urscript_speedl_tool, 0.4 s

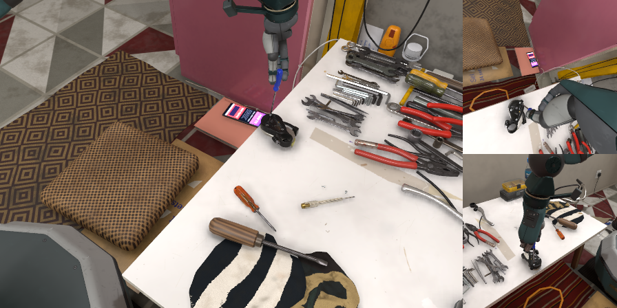R 97 541 664, 11 86 -50, 15 48 86, 0, tips 28 42 124, 18 60 107, 4 48 120. Camera 1086, 0 76 64, 100 0 0

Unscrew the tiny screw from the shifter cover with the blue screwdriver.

speedl(in_tool([0.006, 0.006, -0.006, -0.01, -0.25, -0.29]), a=5)
rq_move(255)
set_thumb([0.000, 0.000, 0.000])
set_index([0.000, 0.000, 0.000])
set_middle([0.000, 0.000, 0.000])
